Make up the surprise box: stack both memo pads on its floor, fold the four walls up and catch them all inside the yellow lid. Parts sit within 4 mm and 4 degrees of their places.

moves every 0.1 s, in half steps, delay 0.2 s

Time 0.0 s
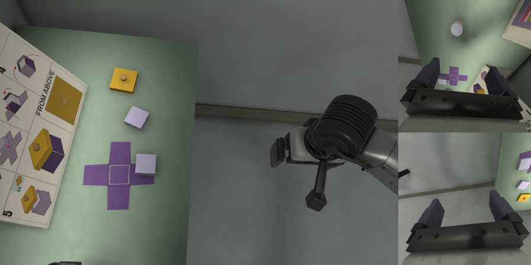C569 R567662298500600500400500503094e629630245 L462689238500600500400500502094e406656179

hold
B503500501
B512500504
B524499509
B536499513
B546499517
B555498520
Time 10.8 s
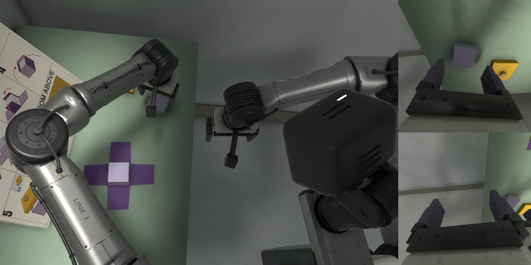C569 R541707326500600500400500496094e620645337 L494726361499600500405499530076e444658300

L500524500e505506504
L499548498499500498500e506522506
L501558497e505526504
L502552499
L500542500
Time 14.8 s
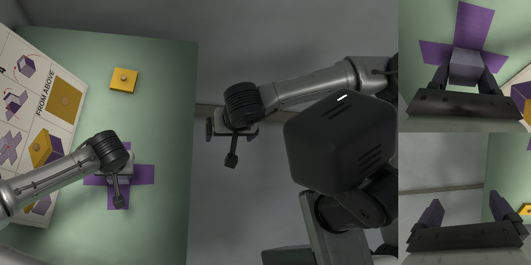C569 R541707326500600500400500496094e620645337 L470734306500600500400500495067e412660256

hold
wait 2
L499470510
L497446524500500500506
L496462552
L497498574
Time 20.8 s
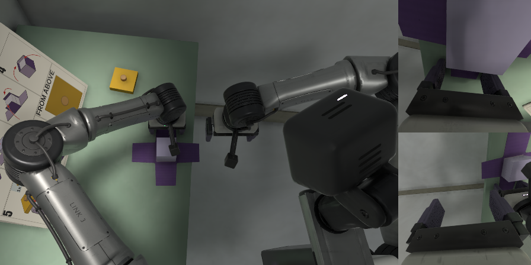C569 R541708326500600500400500496094e620645337 L502740341500600500400500496074e440664297

R489546497500500500500 L468416483e468456467
R489548497500500500460 L446438468e455466451
R489550497500500500460 L428464455498500501500
R489548497500500500463 L417490447
R489544497 L416504445
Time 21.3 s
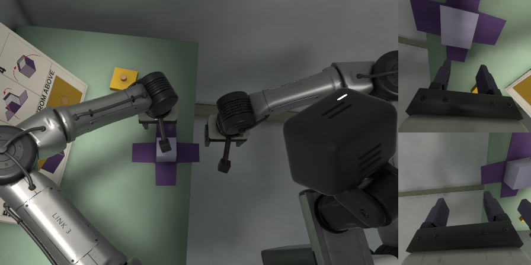C569 R538720325500600500400500496064e616653338 L492722336500600500400500496044e430654287

R492540498 L420522450
R495536498 L428536455
R495532498 L444546464e471516450
R494526501 L462546475e483518468
R496516502 L480528488e491510484
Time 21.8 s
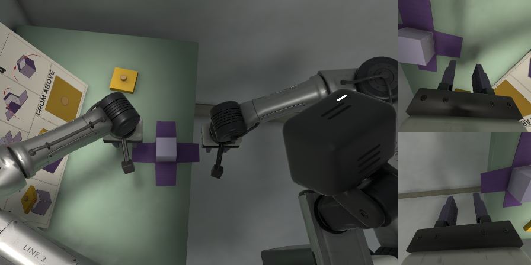C569 R536730324500600500400500496036e613659339 L472728323500600500400500496036e417657268

R500506500 L492512498
hold
hold
R496522497 L500520500
R494542494 L500542500502500499500
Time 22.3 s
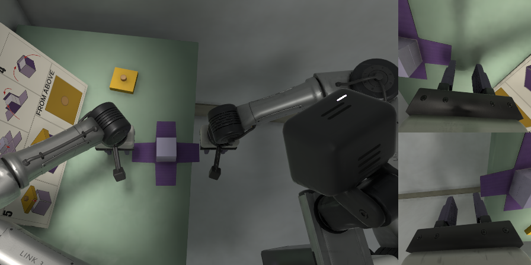C569 R535732325500600500400500496036e612660339 L469732322500600500400500497036e416659266

R496548493 L499548498
R498538496 L499538498
R496526500 L502526499
R494516501 L505516502
R494508501 L505508502
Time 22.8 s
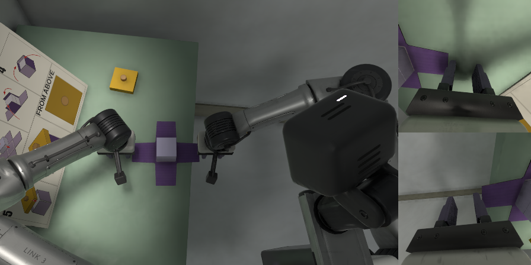C569 R534742324500600500400500496036e609667339 L469742322500600500400500496036e417663268

R496504500 L505504502
R494500501500502500500 L509504500
R494498501 L512504501
R496498500 L512504501
R497496499 L510500501
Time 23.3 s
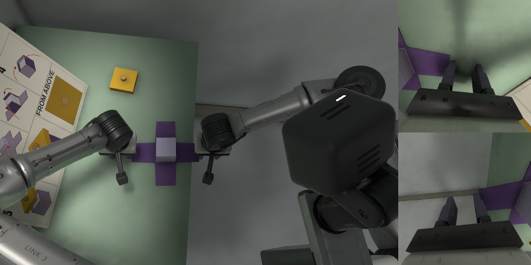C569 R532743324500600500400500497035e608668339 L470742322500600500400500497035e417664269

R497486499 L509490500
R495474498 L512478501
R490468499 L512470501
R487468500499500503500 L512470501
R484470500500500509500 L513470500501500493500
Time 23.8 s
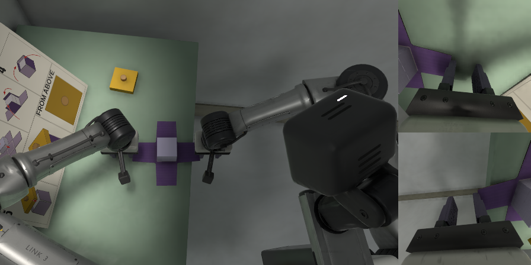C569 R532739324501600500400501497035e608665339 L472739322499600500400499496035e417662269

R481472499500500513500 L518472499500500487500e494488489
R479478500499500519500 L522478499500500479500e497492490
R477482499499500523500e514500501 L528482501501500477500
R472488499500500525500 L532488501502500474500e493506488
R467490498499500523500 L535490502503500476500
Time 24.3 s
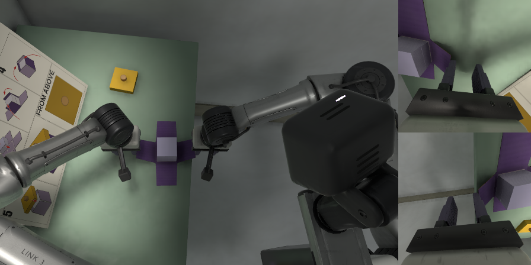C569 R528732324488599500401488496035e610664339 L476732322511599500401511496036e416660267

R465498498498500522500 L534496500501500477500
R462494498498500522500 L535494502500500479500
R465498498499500519500 L533498502499500482500
R472498499500502516500 L530500502501500486500
R482500501 L519500501
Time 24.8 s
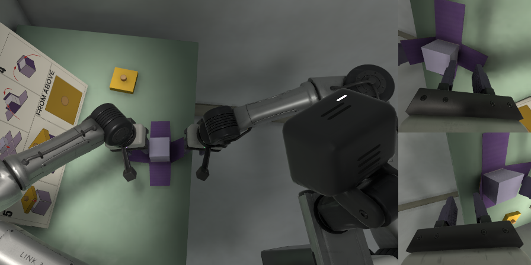C569 R519731323469595498405469497036e611668339 L485731322530595501405530496036e416663266

hold
L500500500
hold
R504500500 L499496498
R523500501501500493500 L495478498499500503500
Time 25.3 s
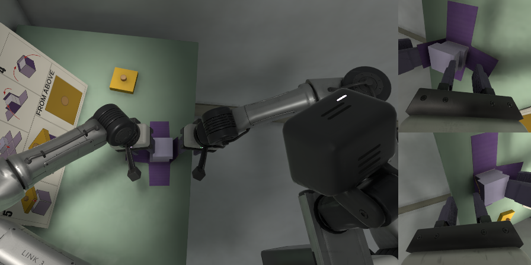C569 R516730323465594499406465497036e611669339 L487731323534594502406534497036e416663267

R547500502502500483500 L493458499499500507500
R565498503501500477500 L501448502500500516500
R574496503501498472500 L514450501498500526540
R580496505500498470500e525462500 L535464502498500530540e537458560
R577496504501500472500 L551482502498500530540e550460575
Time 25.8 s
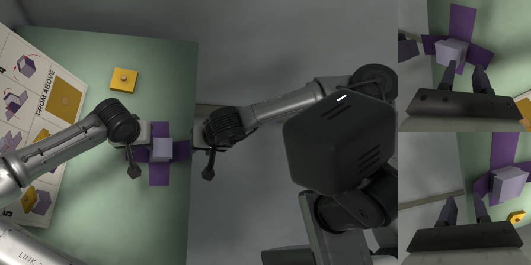C569 R529730323480598500402480497036e616664339 L487721322523597501403523496036e417658269

R568496504502500474500 L554496503499500528540
R556496502502500478500 L548500501499500523540
R531496499501500488500 L527500499499500514535
R511498499 L509500500
R500500500499500498500
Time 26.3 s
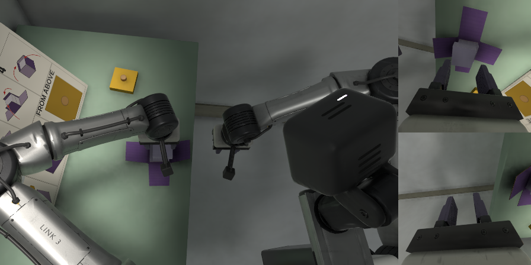C569 R544729324499600501400499496036e621657339 L499719323501600500400501496063e429651285

hold
hold
hold
L500534500501502502500
L500566500
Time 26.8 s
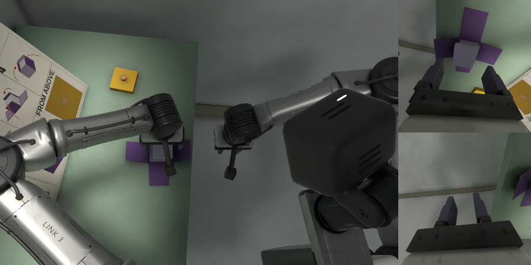C569 R545729324500600500400500496036e621657339 L499719323501600500400501496080e429651285

L504572498
L504552500500500500500e509522513
L501530502
L498512501
hold
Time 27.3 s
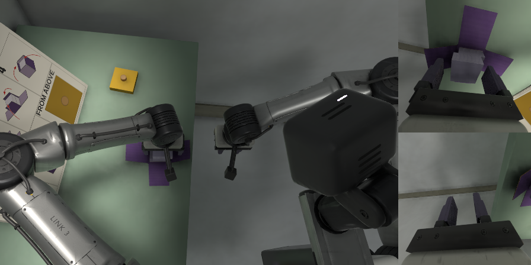C569 R545729324500600500400500496036e621657339 L500732323500600500400500497080e431657289

hold
L500500500500500500467
hold
hold
hold
hold
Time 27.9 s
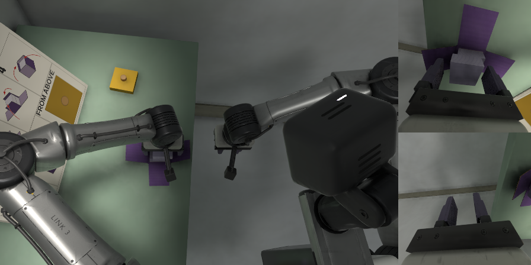C569 R544729324500600500400500496036e621657339 L499733323500600500400500497080e431658288

hold
hold
hold
hold
L500496500
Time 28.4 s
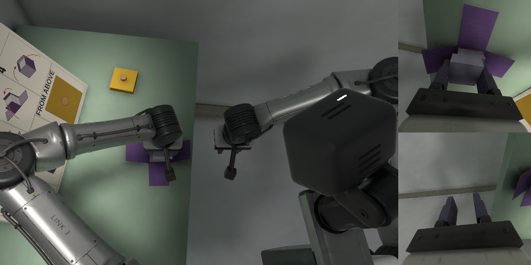C569 R544729324500600500400500496036e621657339 L499733323500600500400500497053e431658288

L500492500
hold
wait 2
L491500500
L484500500
L486504499
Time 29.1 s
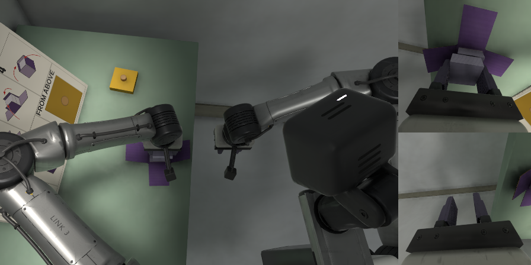C569 R544729324500600500400500496036e621657339 L499732323500600500400500497053e431657288

L495506498500500500517
L500506500
hold
hold
hold
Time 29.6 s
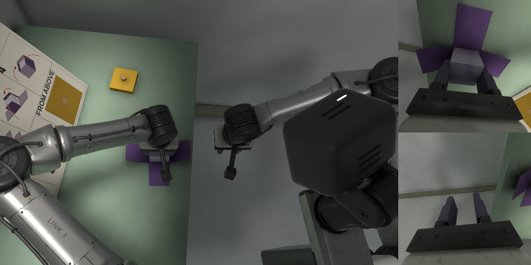C569 R544729324500600500400500496036e621657339 L497733323500600500400500497055e429658287

hold
hold
hold
R487504500 L498468501
R474508498 L493438499500500500466
R462510498 L465436498
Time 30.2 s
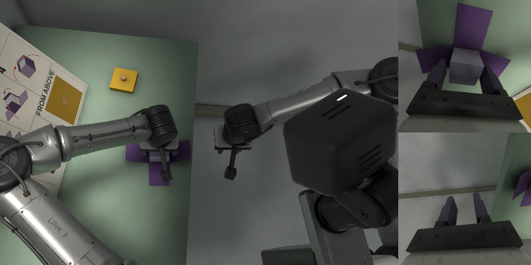C569 R544729324500600500400500496036e620658339 L497732323500600500400500497070e429657286

R460510497 L436462499
R461510499 L418498496e459498441
R462510498 L416528496
R467508498 L416542496
R470508498500502500500 L417542497
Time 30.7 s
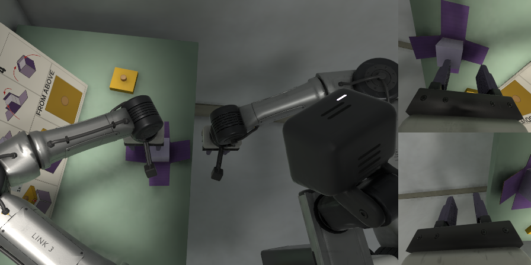C569 R535732324500600500400500496036e610660339 L484723322500600500400500497045e420654274

R472506499 L428536498
R477506499 L443528499
L468518499
R496502500
R500500500
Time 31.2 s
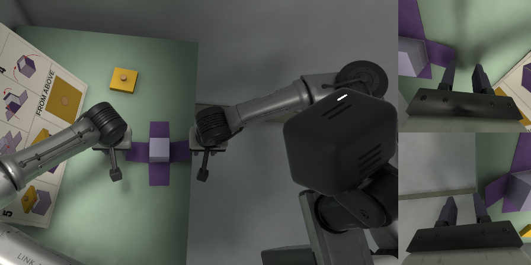C569 R528733323500600500400500497036e604662338 L465733322500600500400500497036e415659263

hold
L500502500
R498500501500498500500 L501516497500498500500
R496502500 L504532498
R493502499500498500500 L506528499e508504514
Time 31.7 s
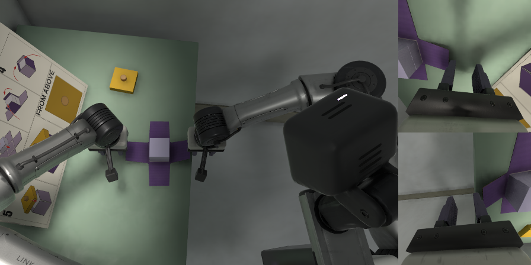C569 R527734323500600500400500497036e604662338 L465733322500600500400500497036e415660264

R491504500 L507514501e508500514
R491502500 L507502501
R491500500 L509498500
R490496499500500504500 L511494499498500496500
R486490499500500509500 L513484500500500491500
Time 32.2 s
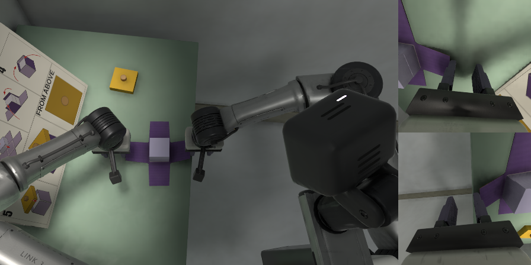C569 R525734324500600500400500496035e602663338 L467738321500600500400500496036e416660266

R483488498499500512500 L518480499501500488500
R481490499499500514500 L521478500501500486500
R478492498498500517500 L525480500500500484500
R478492498499500519500 L528482501501500481500
R477494499500500521500 L528486501500500479500
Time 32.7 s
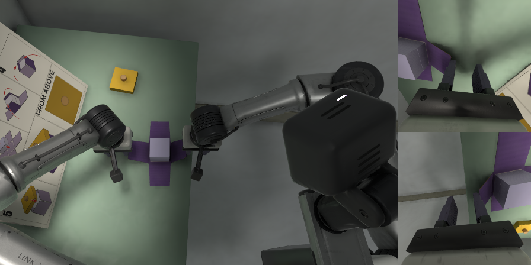C569 R522731323491600500401491496035e604664338 L470733322508600500400508496036e415660264

R475498500499500519500 L529490503500500479500
R474500498499500519500 L530494502501500481500
R474500498499500519500 L535496502501500481500
R477500499501500518500 L532500501502500483500
R479500500500500516500 L528502501501500486500
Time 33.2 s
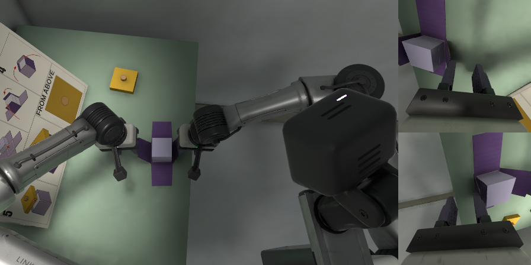C569 R515730323474597499404474496036e606667338 L478730322525597501403525496036e414662263

R487500500 L516500500500500491500
R496500500 L507500501500500496500
hold
hold
hold
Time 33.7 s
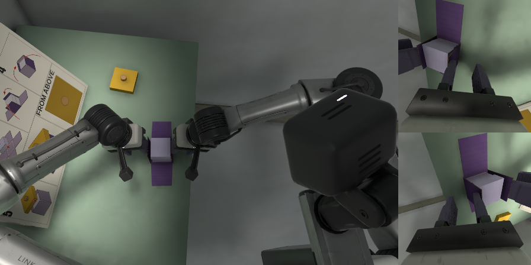C569 R512730323466594498406466496035e606669338 L483731322534594501406534496036e415663264

R502500499 L504500500
R504502500 L509502500
R507502501e503490501 L512502498
R507502501e505490502 L511502499e502496508
Re503498501 L506500499e500492504
hold
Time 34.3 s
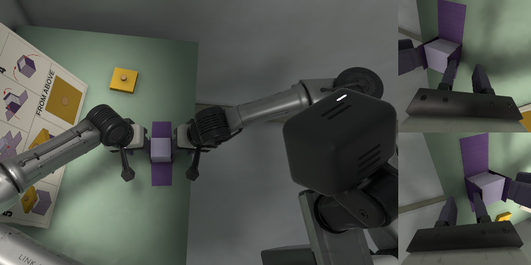C569 R513731323466594499406466496036e607668339 L484731322534594501406534496036e415663265

R499500498
hold
hold
hold
R518494499504486498500 L484494500504514503500
R534490500506470494500 L466490500505528504500
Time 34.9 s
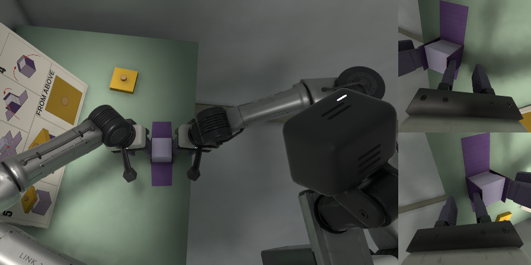C569 R513731323466594498406466496036e607669339 L485731322534594501406534496036e415662265

R543488495506464494500 L457488505506536506500
R539488488506464494500 L460488510506536506500
R533490477508464493500 L468490522507536508500
R523492467508464493500 L476492531507536508500
R512496459506464494500 L487496539506536506500
